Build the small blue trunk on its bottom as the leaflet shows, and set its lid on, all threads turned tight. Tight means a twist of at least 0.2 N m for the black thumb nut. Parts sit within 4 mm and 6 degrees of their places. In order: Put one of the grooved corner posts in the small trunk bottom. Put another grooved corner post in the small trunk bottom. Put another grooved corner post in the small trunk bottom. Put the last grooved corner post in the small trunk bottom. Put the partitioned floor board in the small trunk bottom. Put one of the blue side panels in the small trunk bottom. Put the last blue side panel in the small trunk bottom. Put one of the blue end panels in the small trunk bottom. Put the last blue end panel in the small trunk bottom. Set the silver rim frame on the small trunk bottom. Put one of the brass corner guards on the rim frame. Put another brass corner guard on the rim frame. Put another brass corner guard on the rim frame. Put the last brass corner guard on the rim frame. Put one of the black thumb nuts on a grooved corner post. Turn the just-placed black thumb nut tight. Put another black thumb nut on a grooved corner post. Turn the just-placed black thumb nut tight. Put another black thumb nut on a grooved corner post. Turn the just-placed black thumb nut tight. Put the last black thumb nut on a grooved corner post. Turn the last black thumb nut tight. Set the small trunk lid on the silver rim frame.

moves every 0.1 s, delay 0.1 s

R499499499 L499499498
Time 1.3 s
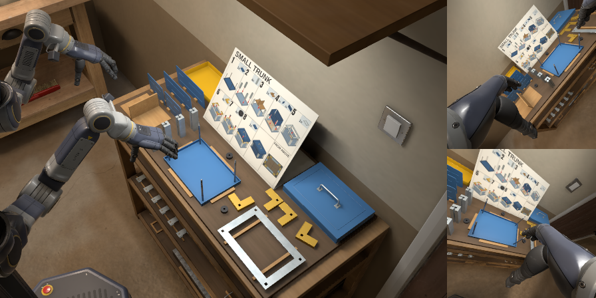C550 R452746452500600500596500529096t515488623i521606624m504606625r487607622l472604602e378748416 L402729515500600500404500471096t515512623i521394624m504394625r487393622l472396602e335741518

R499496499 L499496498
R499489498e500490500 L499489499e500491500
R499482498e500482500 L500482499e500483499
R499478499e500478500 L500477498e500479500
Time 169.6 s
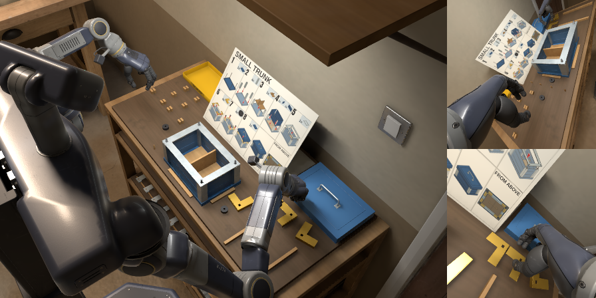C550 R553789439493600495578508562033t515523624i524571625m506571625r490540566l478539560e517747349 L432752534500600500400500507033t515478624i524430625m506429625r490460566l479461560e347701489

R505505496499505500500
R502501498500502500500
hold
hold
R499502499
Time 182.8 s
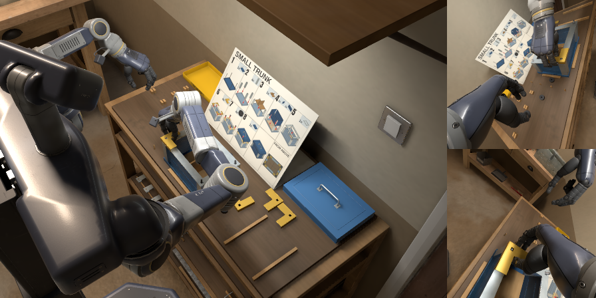C550 R459772495503600495441506581021t515529624i524565625m506565625r490543556l478542551e504725406 L432752534500600500400500507033t515478624i524430625m506429625r490460566l479461560e347701489

R500506499
R500503499
hold
hold
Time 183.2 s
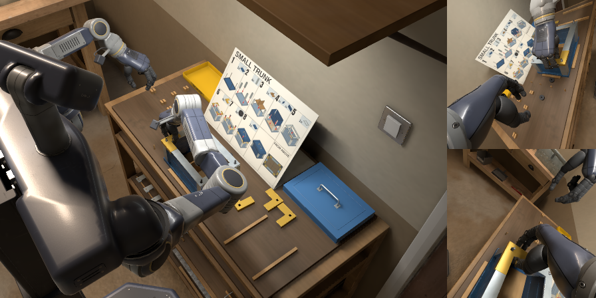C550 R459775495503600495441506581021t515528624i524565625m506565625r490543556l478542551e504726406 L432752534500600500400500507033t515478624i524430625m506429625r490460566l479461560e347701489

hold
Rt501506499i500498500m500498499
Rt500501500i500500501m500499500
Rt500498500i500502500m500502500
Rt500497500i500503500m500503500
Rt500496500i500504499m500504500
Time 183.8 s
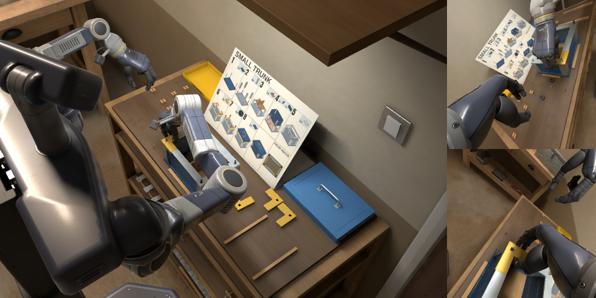C550 R459775495503600495441506581024t515527625i524566626m506566625r490543556l478542551e504726406 L432752534500600500400500507033t515478624i524430625m506429625r490460566l479461560e347701489

hold
Rm500502500r500499502l500499501
Rr500498506l501498505
R500497498t500499500i500502500m500502500r500499504l500499504
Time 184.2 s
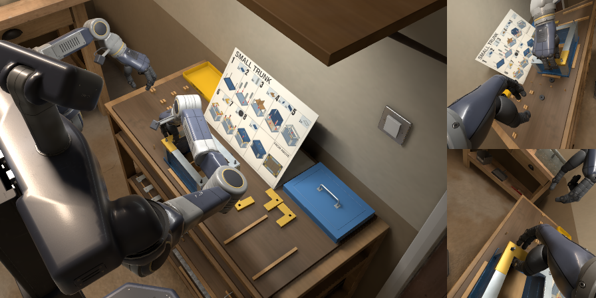C550 R459775495503600495441506581031t515523625i524570625m506569625r490542557l478541551e504726406 L432752534500600500400500507033t515478624i524430625m506429625r490460566l479461560e347701489

R500492498r501497505l501499503
R504486497500502500500r501498504l500500502
R511482495500505500500m501501500e510491496
R522483491500509500500r500500502l500500502e516493490
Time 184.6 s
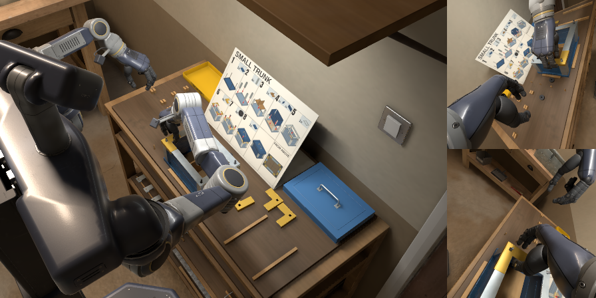C550 R461771494503600495443506582033t515523625i524571625m506571626r491539563l478540556e506724405 L432752534500600500400500507033t515478624i524430625m506429625r490460566l479461560e347701489

R534487487501514500500r499500502e521498482
R542491485501518500500r499501502l501499503e523501476
R547496483500520500500l500500502e522503474
R550499482500520500500e520504473
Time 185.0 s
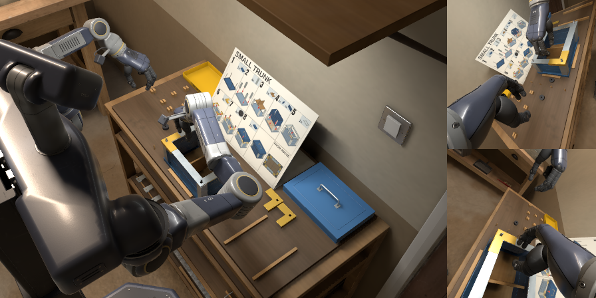C550 R477766489502600496464505593034t515523625i524571625m507572626r490540565l479539558e516724394 L432752534500600500400500507033t515478624i524430625m506429625r490460566l479461560e347701489

R550500482500521500500l500500501e517504473
R550500482500521500500e514503474
R550499482500521500500e512503476
R550499481499521500500e510502478
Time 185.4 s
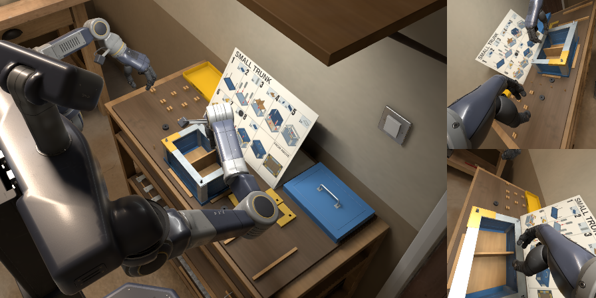C550 R496766483500600496491504600034t515523625i524571625m507572626r490540566l478539560e522725385 L432752534500600500400500507033t515478624i524430625m506429625r490460566l479461560e347701489

R549501481499521500500e509502479
R547504479500520500500e507503479
R543508475500520500500e505506477
R538513471499519500500e503509475
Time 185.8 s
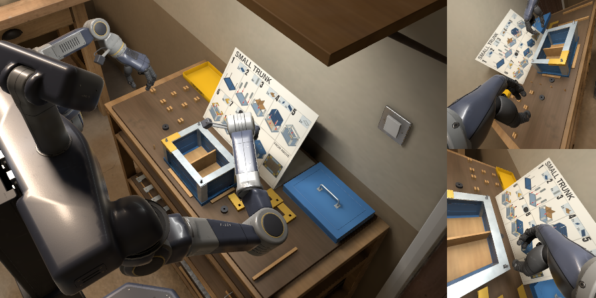C550 R518767474498600495523505597034t515523625i524571625m507572626r490540566l478539560e526727374 L432752534500600500400500507033t515478624i524430625m506429625r490460566l479461560e347701489

R534519467499518500500e501513473
R532523464499518500500e498515471
R531524463499518499500e495516472
R530524463499518499500e494515474
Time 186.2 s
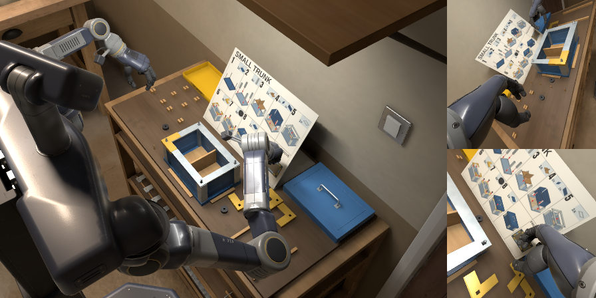C550 R536776458496600495553506584034t515523625i524571625m507572626r490540566l478539560e526734358 L432752534500600500400500507033t515478624i524430625m506429625r490460566l479461560e347701489

R530524463499518500500e493514475
R528522466499517500500e492512479
R524519470499515500500e493510484
R517515477499511500500e495507489
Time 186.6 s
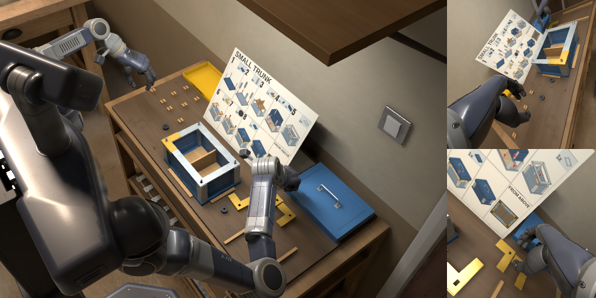C550 R549787443495600495574507567034t515523625i524571625m507572626r490540566l478539560e522740348 L432752534500600500400500507033t515478624i524430625m506429625r490460566l479461560e347702489

R511509485499507500500
R506504492
hold
hold
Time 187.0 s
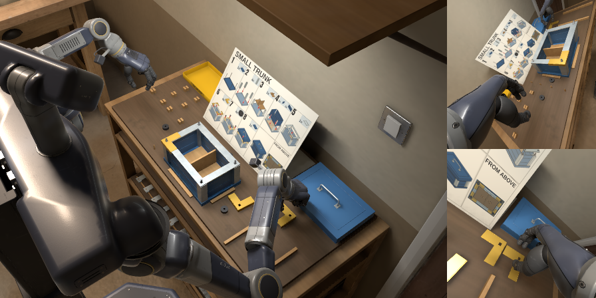C550 R553790438494600495580508560034t515523625i524571625m507572626r490540566l478539560e522741346 L432752534500600500400500507033t515478624i524430625m506429625r490460566l479461560e347702489

hold
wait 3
R500499500
hold
hold
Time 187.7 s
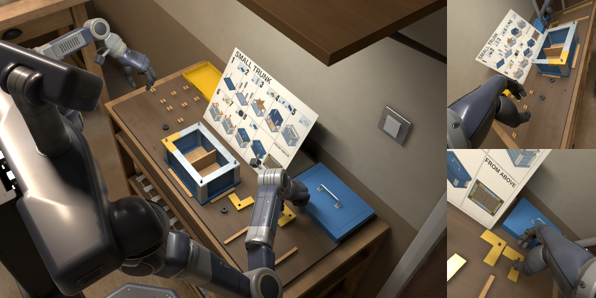C550 R553790438494600494579508560034t515523625i524571625m507572626r490540566l478539560e522741347 L432752534500600500400500507033t515478624i524430625m506429625r490460566l479461560e347702489

hold
R499502498501501500500
R499505498
R499509498
R499513497500500499500
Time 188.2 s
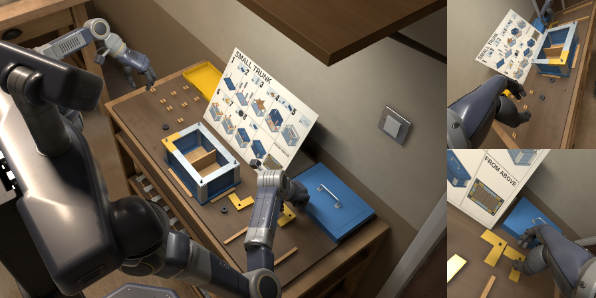C550 R553793438494600495580507560034t515523625i524571625m507572626r490540566l478539560e521742346 L432752534500600500400500507033t515478624i524430625m506429625r490460566l479461560e347702489

R498513497
R499511498
R499508499
R499505499
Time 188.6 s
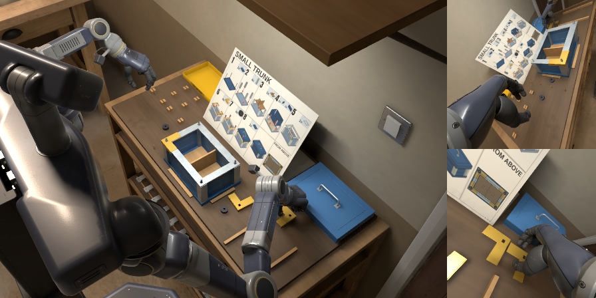C550 R553798438495600495580507560033t515523625i524571625m507570625r490540566l478539560e519744346 L432752534500600500400500507033t515478624i524430625m506429625r490460566l479461560e347702489

hold
hold
hold
Rt500506500i500495500m500495500
hold
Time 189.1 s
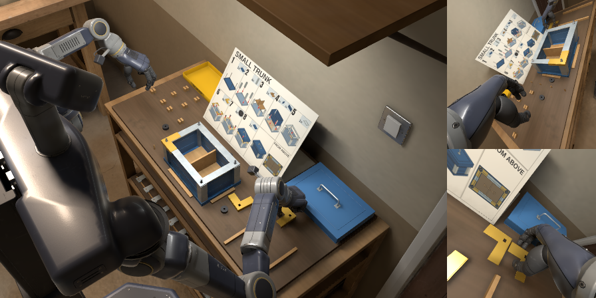C550 R553798438496600495580506560031t515524625i524571625m507569625r490540566l478539560e519745346 L432752534500600500400500507033t515478624i524430625m506429625r490460566l479461560e348702489

Rt500506500m500495500
Rt500505500i499495500m500495500
Rt500500499m499500500
Ri500498500
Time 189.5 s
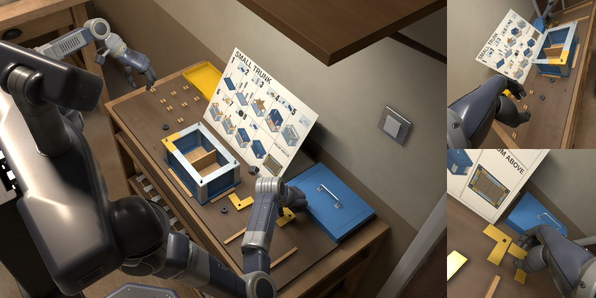C550 R553798438495600495580507560023t515527625i524565626m507565626r490540566l478539560e519745346 L432752534500600500400500507033t515478624i524430625m506429625r490460566l479461560e347702489

Rt501506498m500497498
Rt501512498i500498499m500495498r500500497l501500498
Rt501515497i499496499m500493498
Rt501513497i499495498l501501497
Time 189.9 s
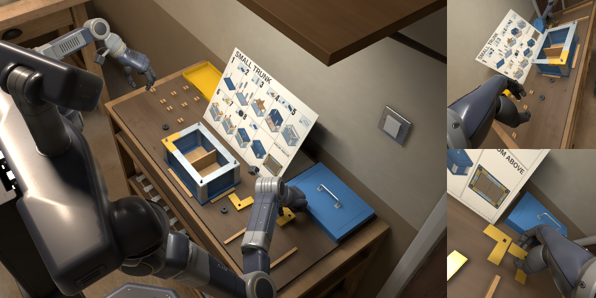C550 R553798438495600495580507560021t515529624i524566625m506565625r490540564l479539558e519745346 L432752534500600500400500507033t515478624i524430625m506429625r490460566l479461560e347702489

Rt501511497i499494498r500500497l501501497
Rt500505499m500497499
R500497499t500502500r500500497l500500498
R500493499t499495503i501500502m500499502r500500504l500499504
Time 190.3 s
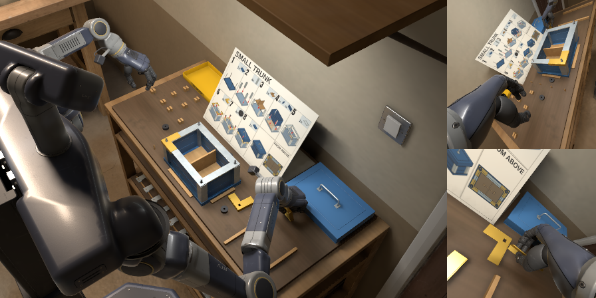C550 R553798438495600495580507560003t516541622i523560624m506558623r490540561l479540555e519745346 L432752534500600500400500507033t515478624i524430625m506429625r490460566l479461560e347702489

R500493499t499496503
Rt499498502i500499501m500498501
Rt500503500i500495500m500496500
Rt500505500i500495500m500495500
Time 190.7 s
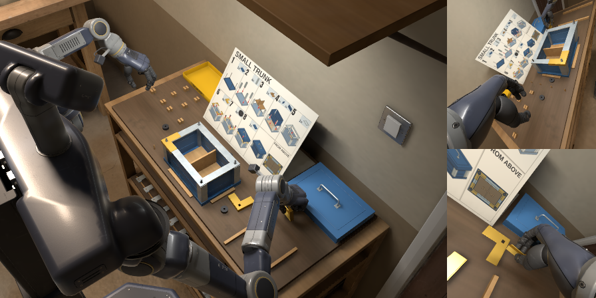C550 R553796438495600495580507560005t515538624i524559625m506556625r490540566l479539559e519744346 L432752534500600500400500507033t515478624i524430625m506429625r490460566l479461560e347702489

Ri500495500
Rt500497500i500498500m500501500
R499497501t500486499i500510499m500513499
R497493504t500478499i501518500m500520499
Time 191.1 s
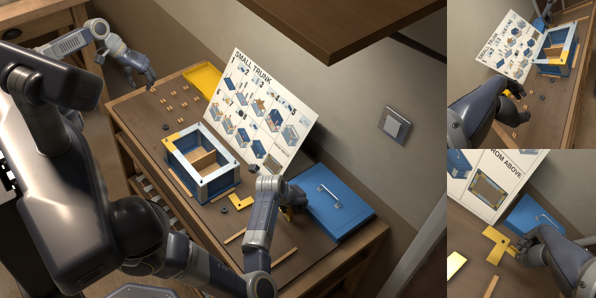C550 R553796438495600495580507560006t515536624i524557626m506557625r490540566l479539559e519744346 L432752534500600500400500507033t515478624i524430625m506429625r490460566l479461560e347702489

R493490511t500483500i500516500m500516500
R488488518500501501500t500493500i499508500m500507500
R486489523
R485492525500501501500t500502500i500499500m500499500
